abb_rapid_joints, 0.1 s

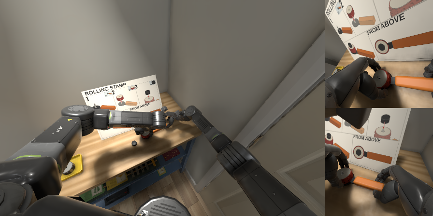R joints 52 -4 -53 33 85 -50 -22, 535 111 19, -37 43 -83, 76 65 0, 23, tips 15 28 124, 23 66 125, 6 66 125, -11 43 56, -22 42 50. L joints 64 30 -94 93 43 -104 142, 446 209 32, 0 0 -100, -26 -97 0, 64, tips 15 -7 124, 23 -86 125, 6 -86 125, -10 -41 62, -22 -40 57. Torso joints 385. Base. Camera 72 19 659, 68 15 -71, 22 -98 0
T_ROB_R: MoveAbsJ [52.3,-3.7,-52.5,33.3,84.9,-49.7,-21.6], vmax, fine, tool0;
T_ROB_R: g_MoveTo 22.5;
T_ROB_R: Set_thumb [15.0,28.4,123.8];
T_ROB_R: Set_index [23.3,65.6,124.9];
T_ROB_R: Set_middle [5.9,66.2,124.5];
T_ROB_R: Set_ring [-10.5,43.3,55.6];
T_ROB_R: Set_little [-21.9,41.6,50.4];
T_ROB_L: MoveAbsJ [64.1,30.3,-94.3,93.2,43.4,-104.0,142.4], vmax, fine, tool0;
T_ROB_L: g_MoveTo 64.2;
T_ROB_L: Set_thumb [14.5,-6.8,124.2];
T_ROB_L: Set_index [23.5,-86.0,125.2];
T_ROB_L: Set_middle [6.1,-86.0,125.0];
T_ROB_L: Set_ring [-10.1,-40.8,61.9];
T_ROB_L: Set_little [-21.6,-39.7,56.5];
Set_torso [385.4];
Set_base [0.0,0.0,0.0];

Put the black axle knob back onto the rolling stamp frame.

T_ROB_R: MoveAbsJ [52.4,-3.9,-52.5,32.7,85.0,-49.7,-22.0], vmax, fine, tool0;
T_ROB_R: g_MoveTo 7.6;
T_ROB_R: Set_thumb [18.0,53.4,114.8];
T_ROB_R: Set_index [22.3,52.6,120.8];
T_ROB_R: Set_middle [5.9,56.2,120.5];
T_ROB_R: Set_ring [-10.2,42.8,55.8];
T_ROB_R: Set_little [-22.0,41.6,50.1];
T_ROB_L: MoveAbsJ [66.4,32.2,-94.3,97.1,45.3,-105.9,142.4], vmax, fine, tool0;
T_ROB_L: g_MoveTo 64.5;
T_ROB_L: Set_thumb [14.6,-6.6,124.2];
T_ROB_L: Set_index [23.4,-85.8,125.2];
T_ROB_L: Set_middle [6.1,-86.2,125.0];
T_ROB_L: Set_ring [-10.1,-41.1,63.6];
T_ROB_L: Set_little [-20.6,-38.7,59.5];
Set_torso [386.5];
Set_base [0.0,0.1,0.0];
